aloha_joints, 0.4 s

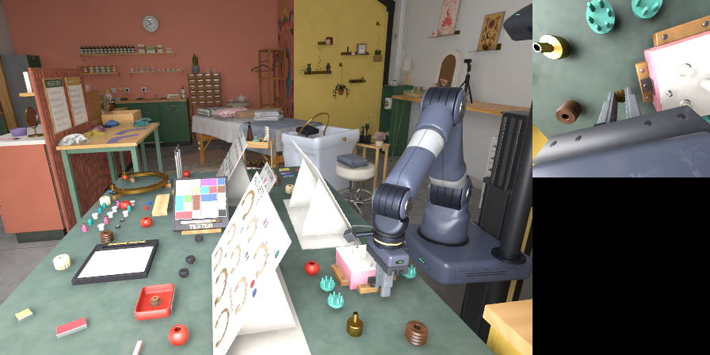R joints -44 41 76 0 63 39, 425 350 41, 1 0 -100, 8 -100 0, 16. Torso joints 411. Base. Camera 736 997 547, -6 -95 -31, -100 7 -3
[-0.764, 0.712, 1.319, -0.002, 1.104, 0.688, 0.15, 0.411, 0.000, 0.000, 0.000]

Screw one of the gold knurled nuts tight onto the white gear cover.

[-0.745, 0.628, 1.278, 0.004, 1.236, 0.481, 0.00, 0.411, 0.000, 0.000, 0.000]
